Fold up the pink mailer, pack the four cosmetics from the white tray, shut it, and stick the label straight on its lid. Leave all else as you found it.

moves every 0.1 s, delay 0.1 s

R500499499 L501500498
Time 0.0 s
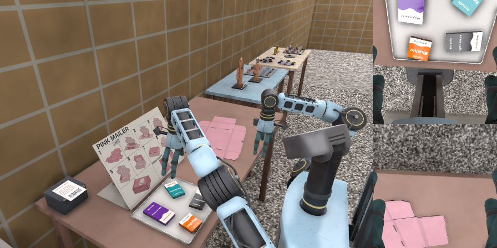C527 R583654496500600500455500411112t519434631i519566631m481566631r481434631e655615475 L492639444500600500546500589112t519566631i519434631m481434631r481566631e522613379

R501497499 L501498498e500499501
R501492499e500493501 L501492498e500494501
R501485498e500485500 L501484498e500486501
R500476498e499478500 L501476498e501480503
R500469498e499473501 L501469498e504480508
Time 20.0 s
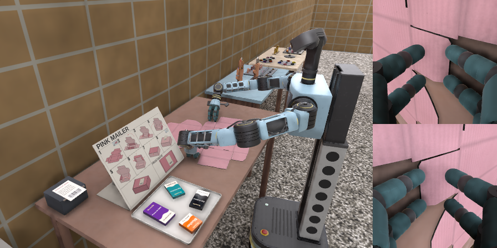C527 R540691638478570432478428434019t519482631i519518631m481518631r481482631e628641668 L510691546522570568479572434020t519518631i519482631m481482631r481518631e559625471

R499500494t500498501r500498501e497498499 L503500505
R499501495t500499501 L503500505
R499500495t500502500i500496499m500496499r500503500 L503499505t500499500
R499497495t500506498i500491497m500491497r500509497 L502496504t500498500
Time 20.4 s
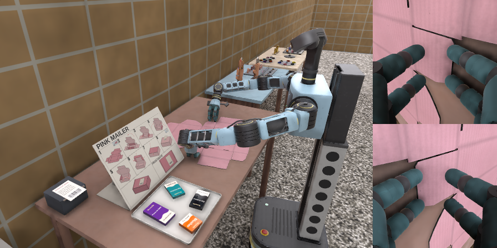C527 R540691637478570432478429433021t519480631i519518631m481518631r481480631e628640668 L510691547522570568478571433021t519520631i519482631m481482631r481520631e559625471

R499493495 L502492505
R499487494 L503487505r500497500
R499482491 L504481507t500495499r500496499
R498478488i500499500m500499500 L505477510t500494498i500504499m500504499r500494498
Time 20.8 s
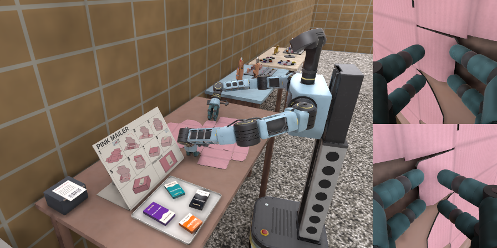C527 R540688637478570433478429433011t519482630i519510628m481510628r481482630e628639668 L510687547522570568478571433024t519522632i519482631m481482631r481522632e559623470

R497476484i500501500m500501500r500506498 L506475514t500491497i500509497m500509497r500489496
R495475479r500506499 L507475519r500489497
R494477474r500505499 L509477525t500492498i500507497m500507497r500490497
R492480469t500501501i500501501m500501501r500503500 L511480531t500495499i500505498m500505498r500492498
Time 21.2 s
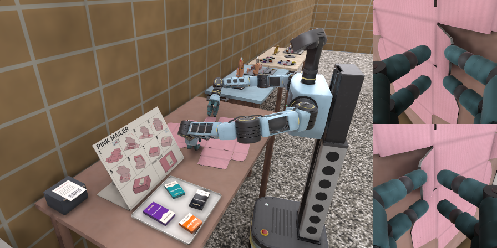C527 R538679633478570433478429433007t519487628i519510628m481510628r481487628e627637669 L512679551522570568478571433007t519513629i519490629m481490629r481513628e559619470

R490485465i500502501m500502501r500500501 L512484535i500502499m500502499
R489489461t500496502i500503501m500503501r500497502e487496493 L513489537t500502502i500498501m500498501r500500501
R488496459i500504501m500504501r500495502 L513495539t500505503i500496502m500496502r500503502
R488502459t500493503r500494503 L513501539t500506503i500494502m500494502r500505503e493497521
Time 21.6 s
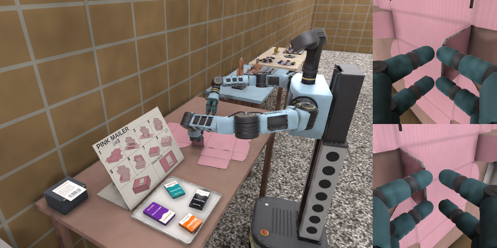C527 R535674621478570432479428434006t519490628i519513629m481513629r481490628e623635667 L515674563522570568478572434003t518509628i519490628m481490628r481509628e557617474

R489511461i500503501m500503501 L513509538t500507503i500495502m500495502r500506503e492500524
R490519464r500493503 L512517536i500496501m500496501
R491526468i500502501m500502501 L511524532i500497501m500497501r500506502
R492529472t500495502i500503501m500503501r500493502 L509529526
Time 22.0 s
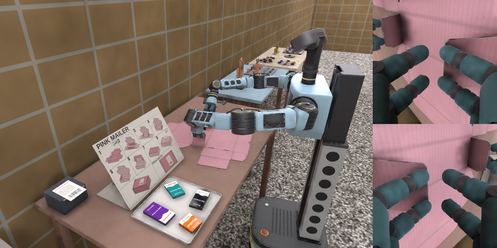C527 R531679610478570432478428434015t519485630i519515630m481515630r481486630e618638663 L519679575523570568479572434013t518515630i519486630m481486630r481513630e555618481

R495528479r500495501 L508529520i500498501m500498501
R498527485 L506528513t500502500r500502500
R500513494r500499500 L504513505t500503501i500497501m500497501r500503501
R502489504 L500489496
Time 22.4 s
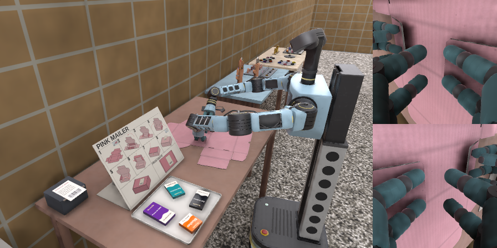C527 R529687604478570432479428434019t519482631i519518631m481518631r481482631e616642659 L521687580523569568479572434017t518517631i519484631m481484631r481516631e554622486

R510464514e509484513 L500464482i500498500m500498500
R521446525e520476523 L503446467t500502500r500501500
R538446530e535476531 L514446453
R557461530e552482535 L529460443t500500499
